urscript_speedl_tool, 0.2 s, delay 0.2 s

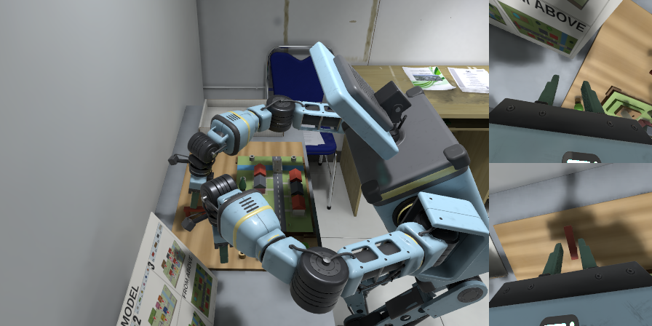R -168 862 952, -21 98 -1, -1 0 100, 30. L -66 831 716, 0 100 0, -15 0 99, 43. Base. Camera 952, -1 60 80, 100 1 0

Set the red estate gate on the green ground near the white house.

speedl(in_tool([-0.018, -0.001, 0.079, 0.00, 0.00, 0.00]), a=5) # right
rq_move(185) # right
speedl(in_tool([0.000, 0.000, 0.000, 0.00, 0.00, 0.00]), a=5) # left
rq_move(154) # left
set_base([0.000, 0.000, 0.00])
